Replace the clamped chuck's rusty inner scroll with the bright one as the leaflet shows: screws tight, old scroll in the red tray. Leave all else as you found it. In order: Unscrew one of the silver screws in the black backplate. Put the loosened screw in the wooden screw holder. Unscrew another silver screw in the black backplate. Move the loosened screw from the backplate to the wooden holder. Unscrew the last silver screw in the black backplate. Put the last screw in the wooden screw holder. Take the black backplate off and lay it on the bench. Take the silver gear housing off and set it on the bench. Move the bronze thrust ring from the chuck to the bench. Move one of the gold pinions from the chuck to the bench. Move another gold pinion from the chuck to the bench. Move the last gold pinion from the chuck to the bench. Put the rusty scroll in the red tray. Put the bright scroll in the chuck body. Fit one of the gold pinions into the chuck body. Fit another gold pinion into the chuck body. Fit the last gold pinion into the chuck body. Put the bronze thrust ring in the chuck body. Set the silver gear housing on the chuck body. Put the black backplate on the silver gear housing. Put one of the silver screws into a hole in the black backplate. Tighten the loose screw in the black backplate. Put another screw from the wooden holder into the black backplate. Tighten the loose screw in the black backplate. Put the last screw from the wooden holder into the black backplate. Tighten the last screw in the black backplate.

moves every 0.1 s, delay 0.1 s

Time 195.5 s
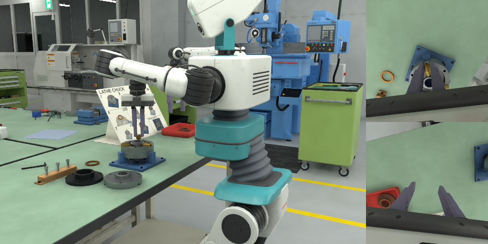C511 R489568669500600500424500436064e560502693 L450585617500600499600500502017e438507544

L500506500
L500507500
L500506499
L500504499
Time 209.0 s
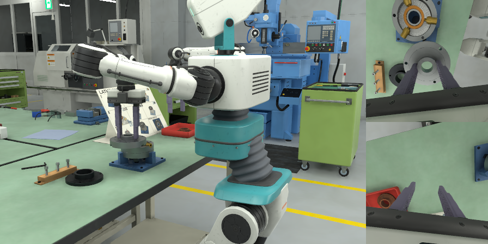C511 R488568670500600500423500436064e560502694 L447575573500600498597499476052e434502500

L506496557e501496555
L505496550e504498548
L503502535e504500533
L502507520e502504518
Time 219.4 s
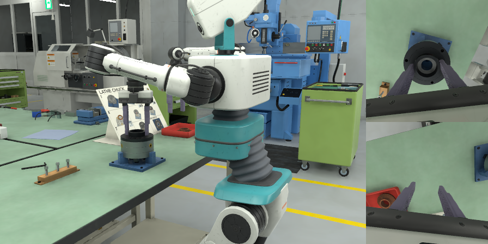C511 R488568670500600500423500436064e560502694 L450580602500600499599500488070e434503530

L500500500500500500510
hold
hold
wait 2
L501501499
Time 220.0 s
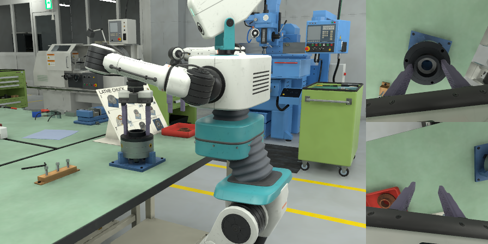C511 R489568670500600500423500436064e560502694 L450579602500600500599500488080e434503530

L501497499
L500490499
L494483497500501500500
L484481493500503500500
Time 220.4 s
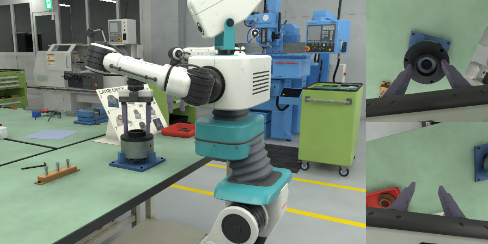C511 R489568669500600500424500436064e560502694 L451577602500600500599500488080e434502529

L471485487500505500500
L458493481500507500500
L450498477500508500460e496505475
L447500476500508500460e497505478
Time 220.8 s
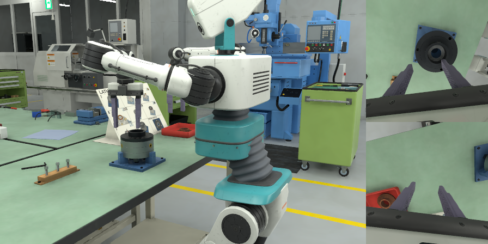C511 R489568670500600500423500436064e560502694 L439571597500600500598500481080e434501522

L446500476500508500460e498505481
L446501475499508501500
L446500476500508501500
L447500477500508501463
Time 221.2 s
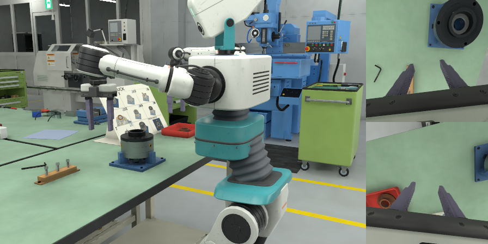C511 R489568669500600500423500436064e560502694 L415571586501600500595499469061e432504513

L449507477500508501500
L453518479500508501500
L466531485500508501500
L483542493499507501500
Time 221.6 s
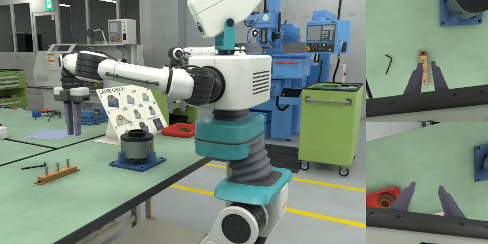C511 R489568669500600500423500436064e560502694 L391577575501600500590499457024e431511512

L495542499499505501500
L499534501
L500522501
L500510500
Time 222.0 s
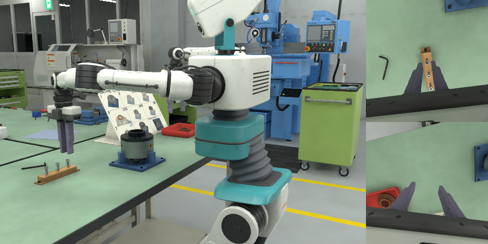C511 R489568670500600500423500436064e560502694 L389592574501600499587499451024e430517513

hold
hold
hold
L500506500
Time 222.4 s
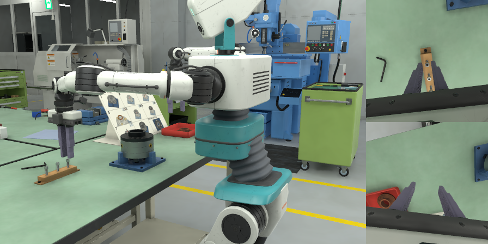C511 R489568669500600500424500436064e560502694 L389594574500600499587500451024e430518513

L500511500
L500510499
L500505500
hold
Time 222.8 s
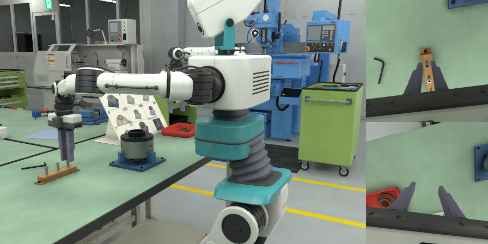C511 R488568669500600500424500436064e560502694 L388598574500600499587500451024e430519513

L500501500
L500501500501500500476
hold
L500500500500500500500
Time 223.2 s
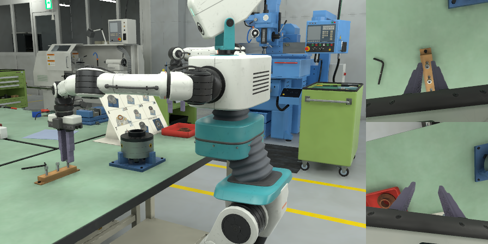C511 R489568669500600500424500436064e560502694 L388598574500600500587500451024e430520512

L500500500
hold
hold
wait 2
L500492500
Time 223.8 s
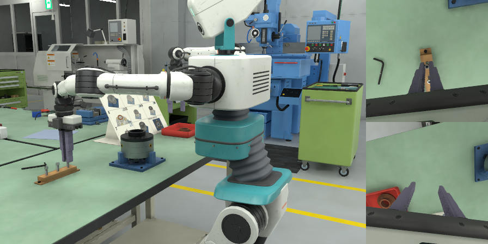C511 R489568669500600500424500436064e560502694 L389598574500600500587500451012e430520512

L500482500
L500469500e501482500
L500460500500497500500e502480499
L501456500500485500500e502481500
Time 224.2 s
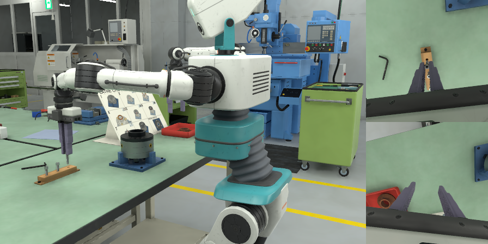C511 R489568669500600500423500436064e560502694 L388588574500600500588500452012e431516512

L502456500499470500500e504479501
L506459501500459500500
L512464503500454500500
L521471505500452500500
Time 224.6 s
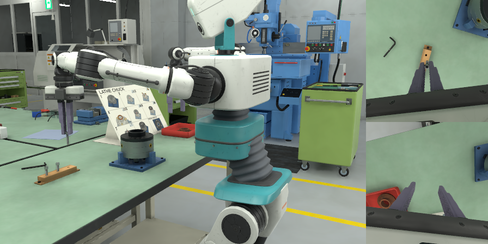C511 R489568670500600500423500436064e560502694 L391570574500600500600500498012e432507511

L529478506500452499500
L534486507500451499500
L537493508500451499500e505485494
L538498508500451500500e505486495
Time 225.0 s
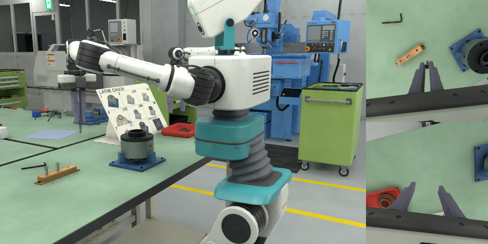C511 R489568669500600500424500436064e560502694 L403562577500600500575500566012e434501509

L538500509500451500500
L538500508500451499500
L538500509500451499500
L538500509500451499500
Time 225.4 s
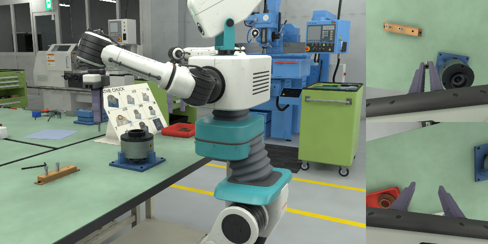C511 R489568669500600500424500436064e560502694 L420561580500600500512500599012e436495507

L539500509500451499500e506484504
L538500508500451500500e508481506
L538500508500451500500
L538500508500451499500
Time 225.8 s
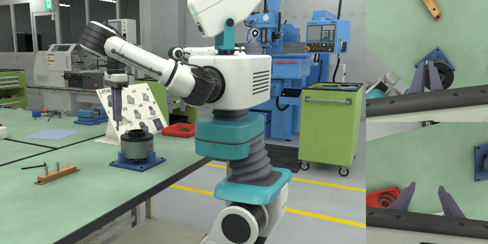C511 R489568669500600500424500436064e560502694 L437562584499600500442500582012e438489509

L536501508500453499500
L525508505500464499500e508487510
L513514503500475499500e512481510
L505515501500482499500e523468512
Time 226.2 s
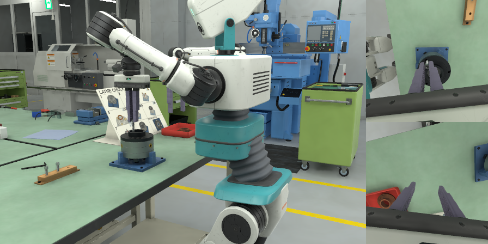C511 R489568669500600500423500436064e560502694 L450565587500600500405500530012e444479515

L501508501501490500500e520474509
hold
hold
L499500499
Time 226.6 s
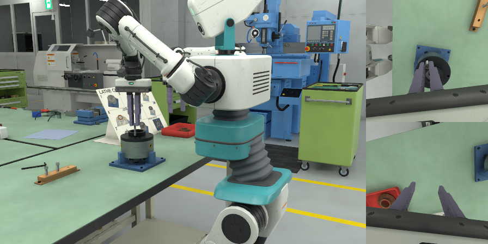C511 R489568669500600500423500436064e560502694 L451567588500600501402500521012e449473517

hold
L500501499
L500506499
L500509499
L501509500e501499505
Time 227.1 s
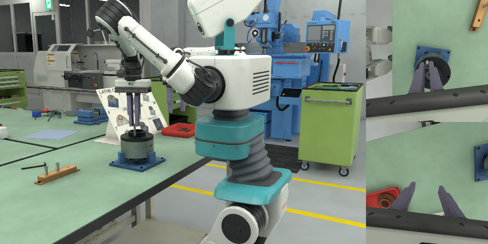C511 R489568669500600500424500436064e560502694 L451569587500600501402500522012e448473517

L501509501e502498506
L500513501e502499507
L499517500e501500509
L499518500e501500510
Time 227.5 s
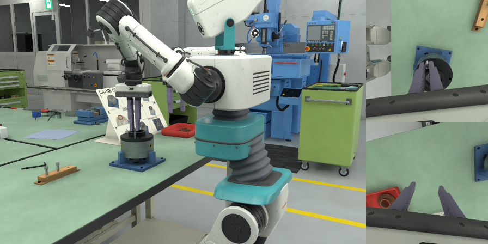C511 R489568669500600500423500436064e560502694 L451573587500600500402500522012e449473519

L500515500e501500509
L500509500e500501505
L500502500500500501500e500500502
Le500501500
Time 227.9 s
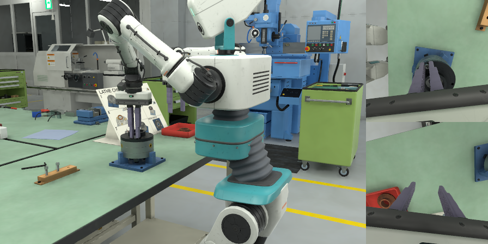C511 R489568670500600500423500436064e560502694 L451579587500600500402500522012e449473523

hold
L499501500500507500500
L500501500500529500500
L500501500500549500500
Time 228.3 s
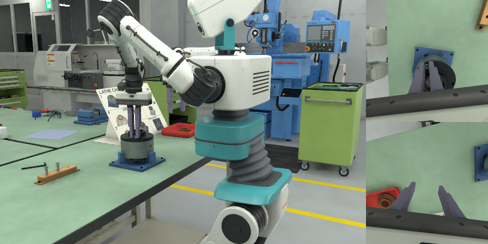C511 R489568669500600500423500436064e560502694 L451579587500600501405500531012e447475522

L500501500500558500500
L500501500500559500500
L500501500500559500500
L500501500500559500500e491514496
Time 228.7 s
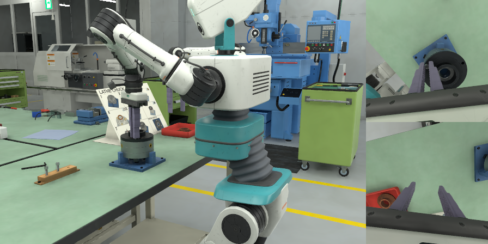C511 R489568669500600500424500436064e560502694 L451579587500600500451500587012e443480519

L500501500500559500500
L500501499500559500500
L500501499500559500500
L500501499499559500500e494512498
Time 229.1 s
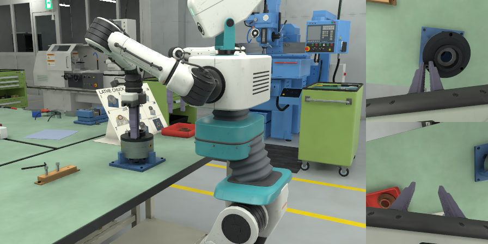C511 R489568670500600500423500436064e560502694 L451579588500600500536500593012e439486517

L500501499499559500500
L500501499499558500500
L500501499500558500500e495511498
L500501499500558499500
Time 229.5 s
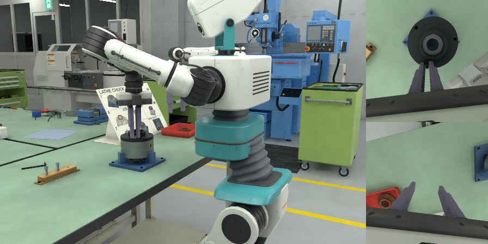C511 R489568670500600500423500436064e560502694 L451579588500600500595500531012e437492516

L499501499499558500500
L499501499499558500500e496510499
L499501499500559500500
L499501499500559500500e497509498
